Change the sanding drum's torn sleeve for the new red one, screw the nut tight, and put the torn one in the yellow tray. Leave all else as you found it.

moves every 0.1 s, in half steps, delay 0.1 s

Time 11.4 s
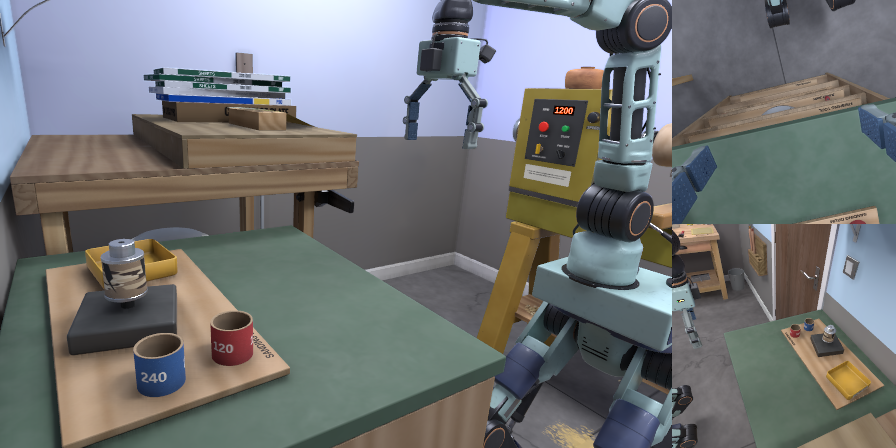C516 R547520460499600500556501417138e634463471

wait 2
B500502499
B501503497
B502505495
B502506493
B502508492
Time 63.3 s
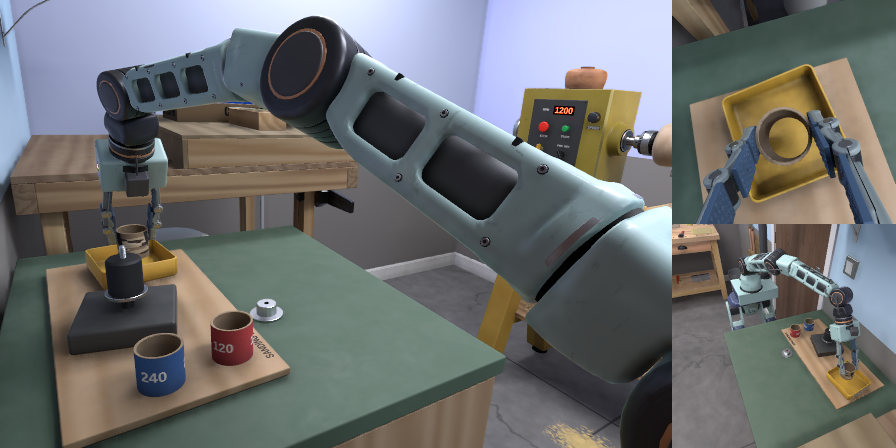C516 R407562439472586543584500555051e496498355

R499528501
R499530501
R500526500
R500518500500500500511
R500508500
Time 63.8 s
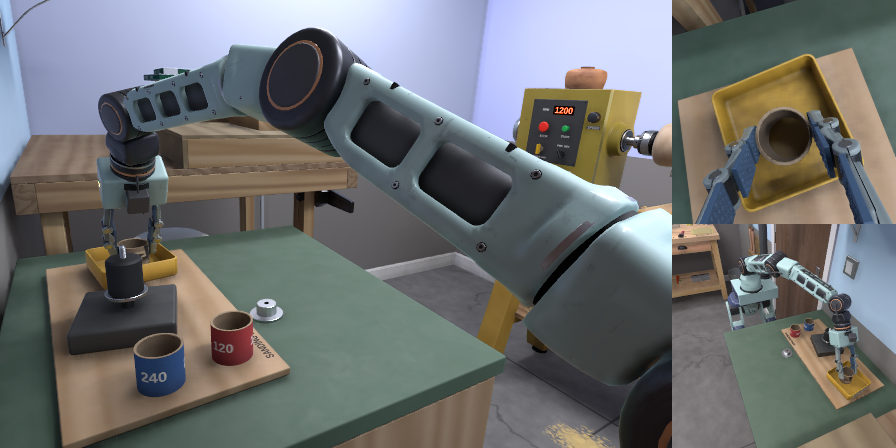C516 R407569439472586543584500555051e496500356

R500504500
hold
hold
hold
R500486500
R500468500
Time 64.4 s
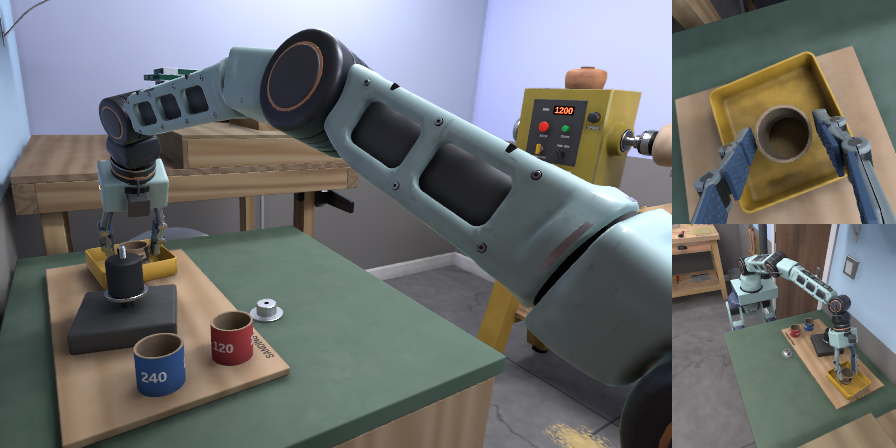C516 R407570439472586543584500555063e496500356

R500442500
R503422497
R511406488496500496500
R519408476490500493507
R526432472488500492500
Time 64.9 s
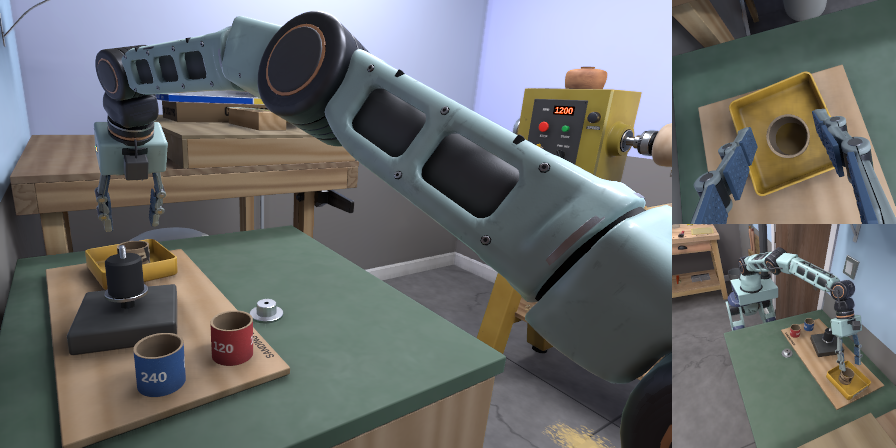C516 R408553438473587542584500555063e496497354

R531458469488500492500
R539482460490500493500
R549494452490500493500
R560498443490500493500
R566502433490500493500
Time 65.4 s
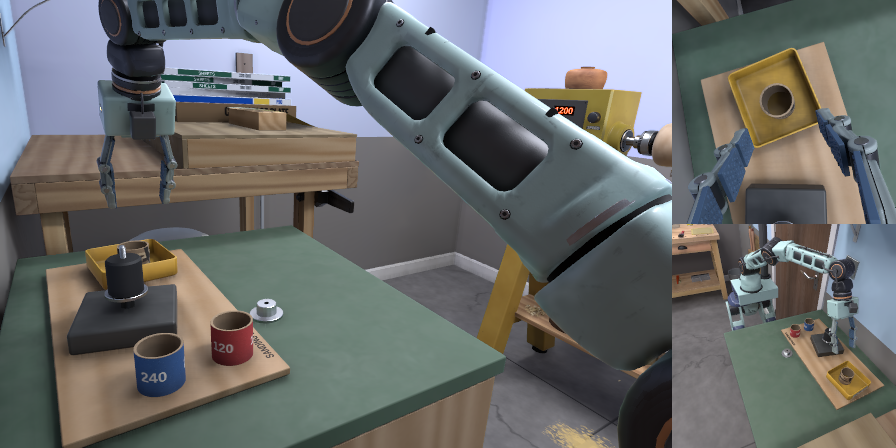C516 R418542428478592533584500555070e502486351

R574502424488500492500
R576500423485500492500
R575502420484500491500
R576500423485500489500
R574500421487500491500
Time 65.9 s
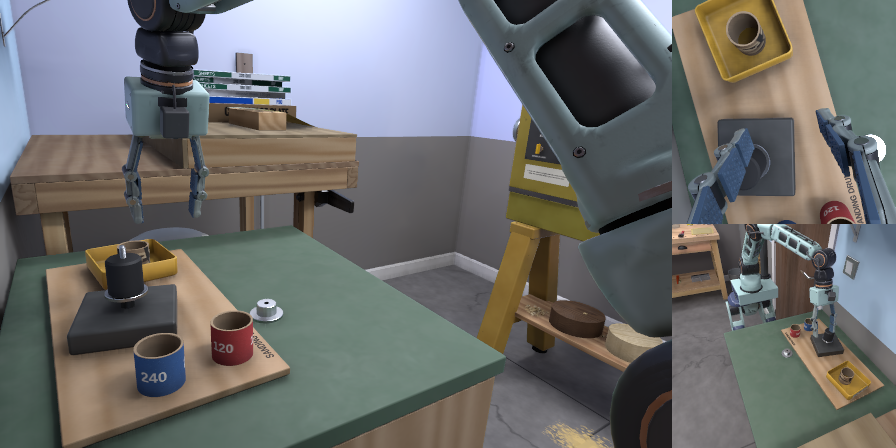C516 R437542408484596524584500555070e520465342

R574502421485500492500
R576502423484500491500
R574500424485500489500
R569506427485500489500
R555524439487498491500
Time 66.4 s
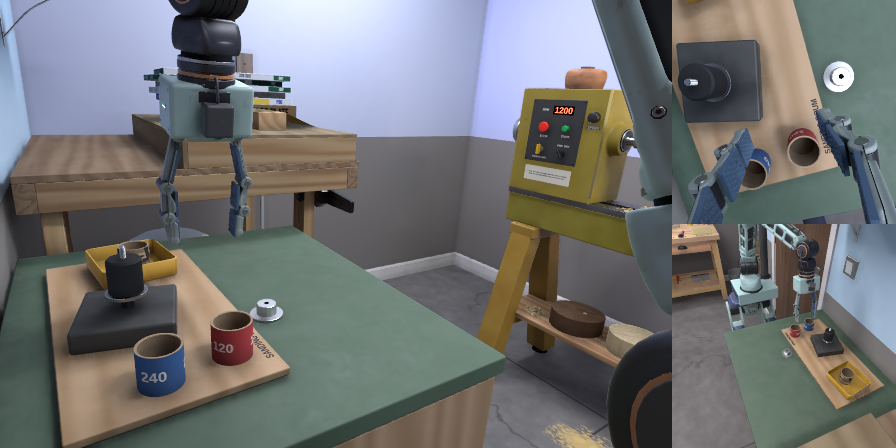C516 R458542387492599513584500554070e534452329

R538546461487498491500
R519570479485500492500
R505574494490500493500
R501558499493500496500
R500530500496500499500
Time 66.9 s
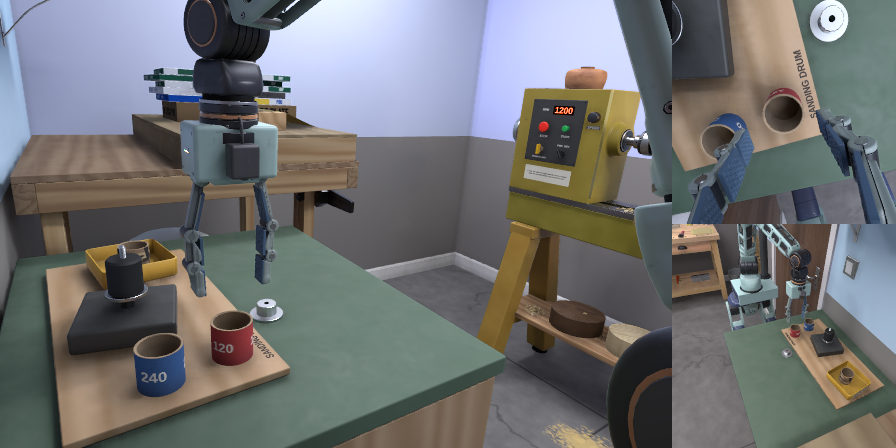C516 R467556378499600502584500555070e535453329

R500512500499500499500
hold
hold
hold
R499512501
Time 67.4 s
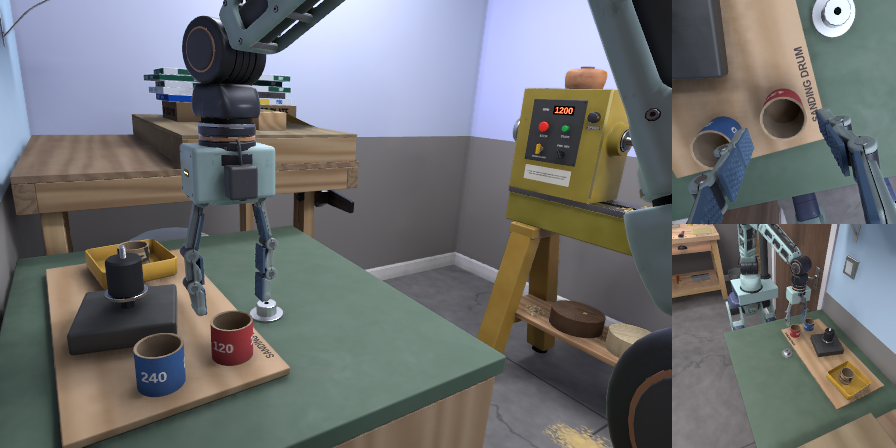C516 R467560377500600500584500555070e534454332

R497528503
R497542503
R497548503
R499544501
R500532500
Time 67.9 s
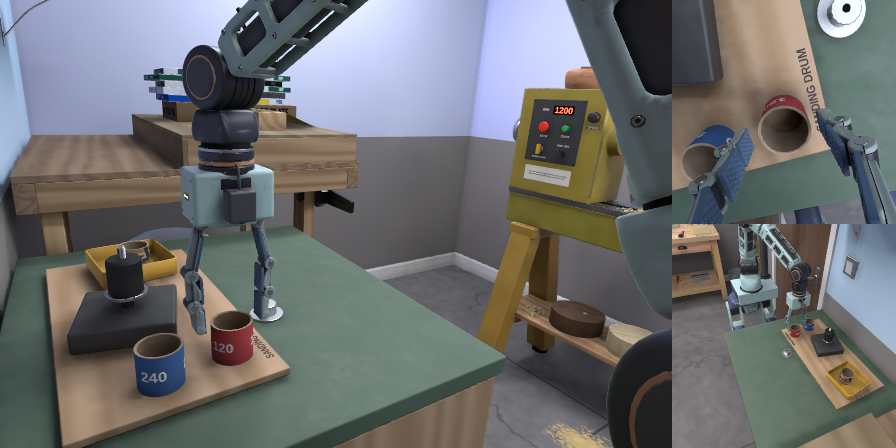C516 R467568378500600500584500555070e532457336

R501516499
hold
hold
R500500500500500500479
hold
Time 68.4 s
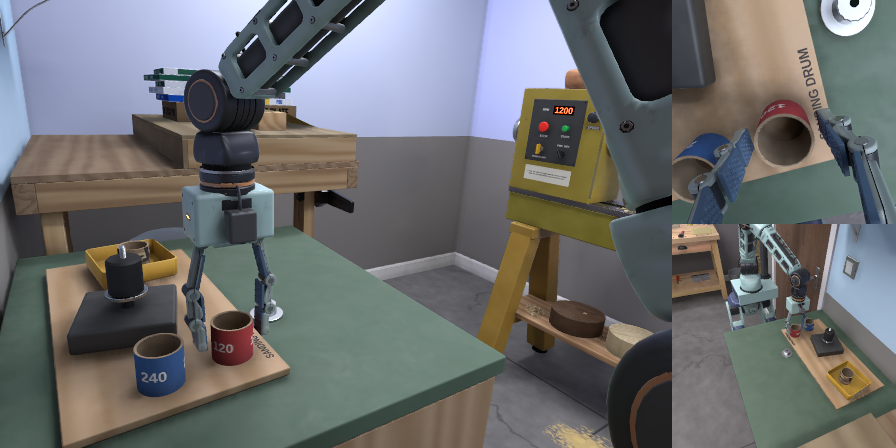C516 R467573378500600500584500555070e531458338

hold
hold
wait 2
R500500500500500500496
hold
hold
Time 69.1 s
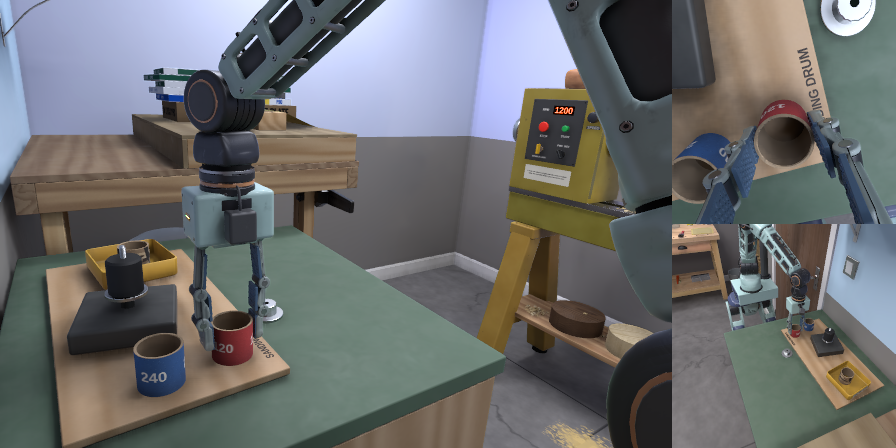C516 R467573378500600500584500555052e531458338

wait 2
R500488500
R500472500
R500446500
R500424500
R499408501
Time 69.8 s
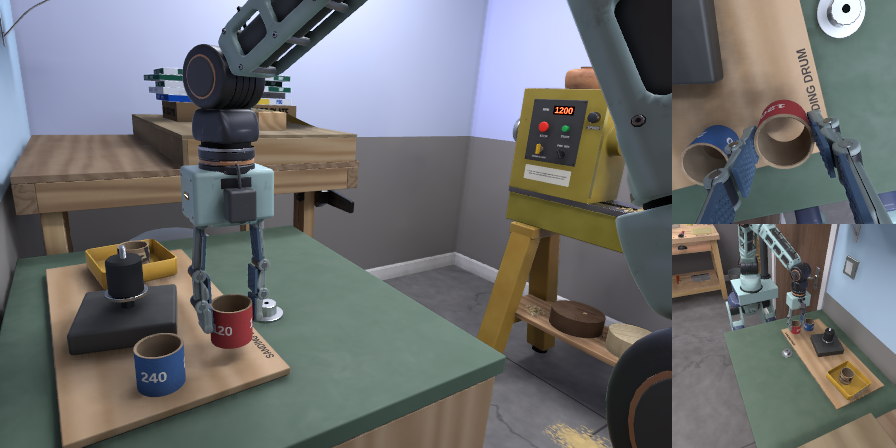C516 R467564378500600500584500555052e532456335

R494404500
R480406507
R462414515499498499500
R436444523499496499500
R415470531500494500500
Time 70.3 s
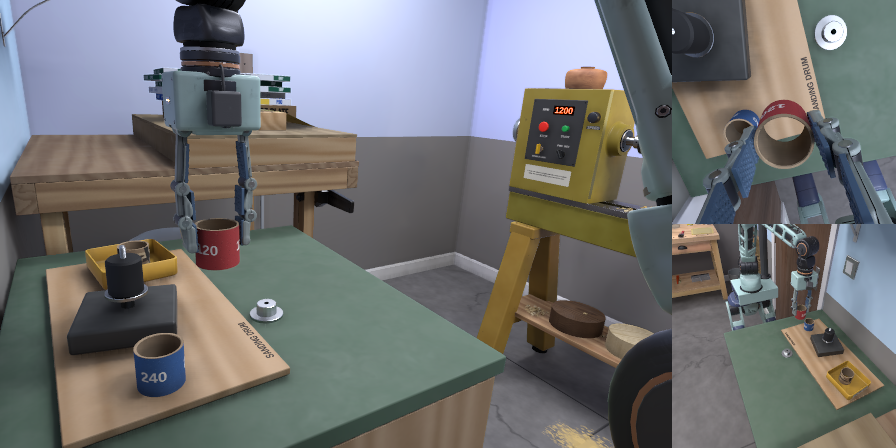C516 R461539380500600500583500556052e533453330

R405488533500492500500
R403498536500492500500
R403504536501494501500
R405506533501494501500
R426524525501492501500
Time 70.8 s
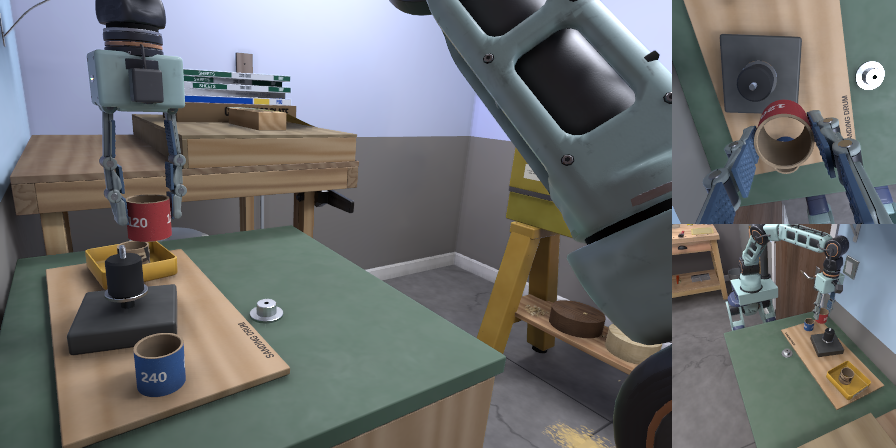C516 R435536389500600499579500561052e513470344

R448540518501494501500
R472540513501496501500
R490532505
R499516499501498501500
R500504500
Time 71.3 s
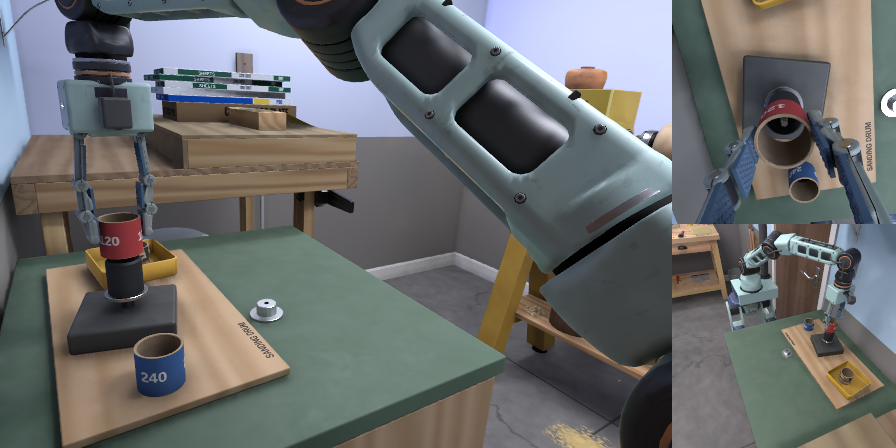C516 R426545393500600500577500564052e501483348

hold
hold
R500504500
R499508501
R500508503
R500508503
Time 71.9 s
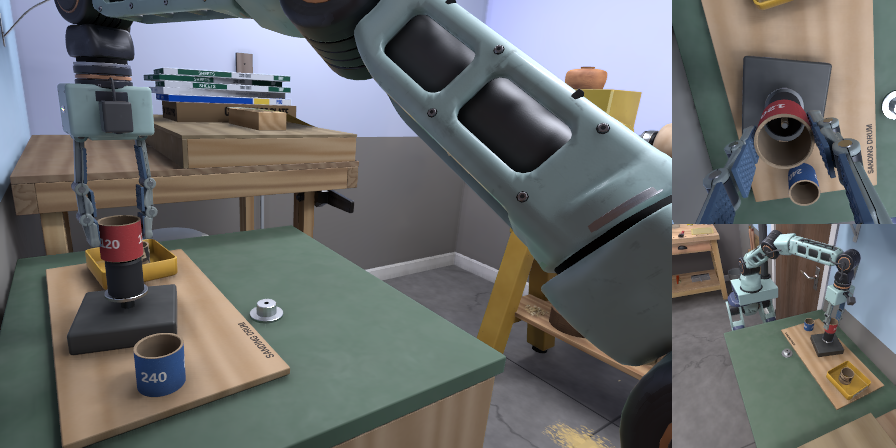C516 R426546393500600500576500564052e501482348

R500506500
R500506500
R500506500
R500506500
R500508500
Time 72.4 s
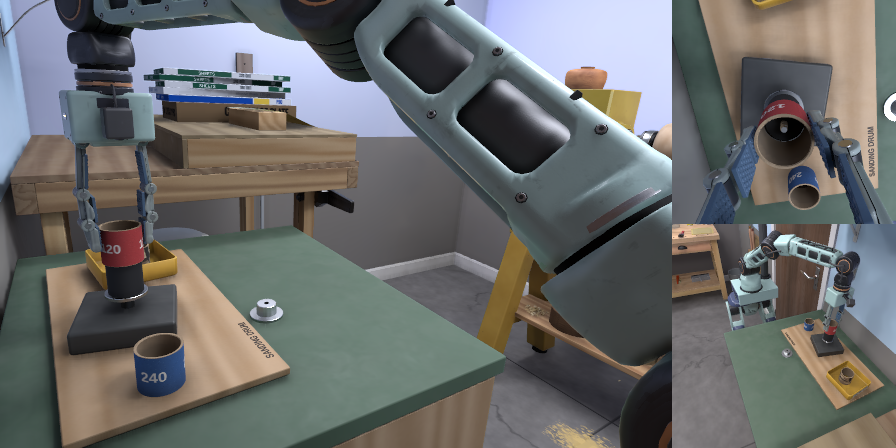C516 R426547393500600500576500564052e501483348

R500514500
R500518500
R500522500
R500524500
R500522500
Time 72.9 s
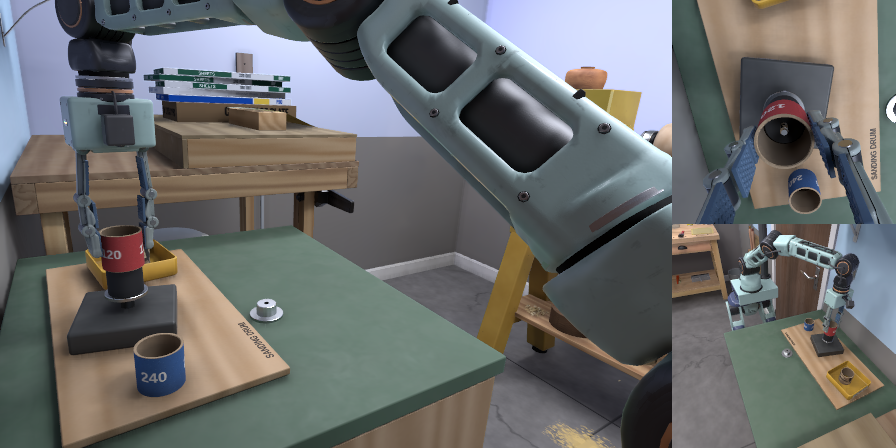C516 R426550393500600500576500564052e502482348

R500516500
hold
hold
R500518500
R500526500
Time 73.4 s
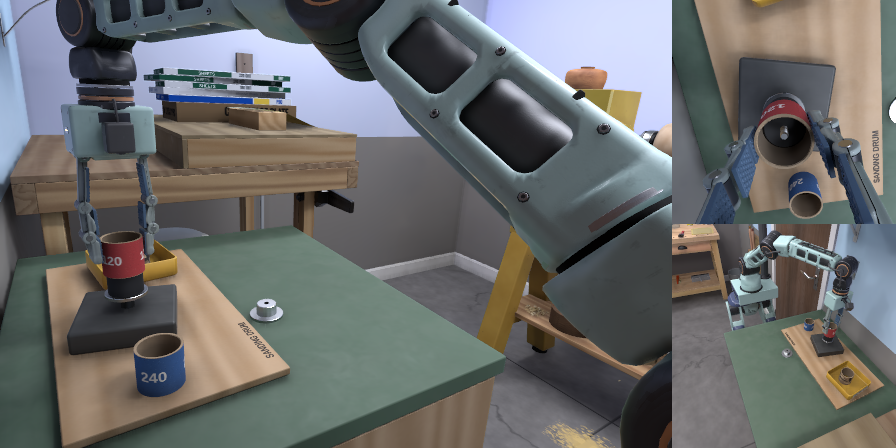C516 R426551393500600500576500564052e502483349

R500532500
R500534500
R500534500
R500532500
R500528500
